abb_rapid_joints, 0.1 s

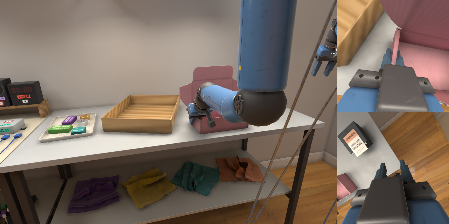R joints 20 2 127 0 -105 0, 466 -357 965, 39 -14 -91, -34 -94 0, 40. L joints -1 -12 99 -4 -46 7, 499 221 771, 65 5 -76, 7 -100 0, 13. Torso joints 692. Base. Camera -321 458 1121, 93 -13 -34, -15 -99 -3
T_ROB_R: MoveAbsJ [20.2,2.2,127.2,0.2,-105.2,0.0], vmax, fine, tool0;
T_ROB_R: g_MoveTo 40.2;
T_ROB_L: MoveAbsJ [-0.9,-12.4,99.2,-4.4,-46.0,7.2], vmax, fine, tool0;
T_ROB_L: g_MoveTo 13.4;
Set_torso [692.5];
Set_base [0.0,0.0,0.0];

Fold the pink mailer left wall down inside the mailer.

T_ROB_R: MoveAbsJ [19.8,2.1,127.1,-0.1,-105.0,0.1], vmax, fine, tool0;
T_ROB_L: MoveAbsJ [0.1,-12.5,98.7,-4.0,-45.1,6.3], vmax, fine, tool0;
T_ROB_L: g_MoveTo 25.4;
Set_base [0.1,-0.3,0.0];
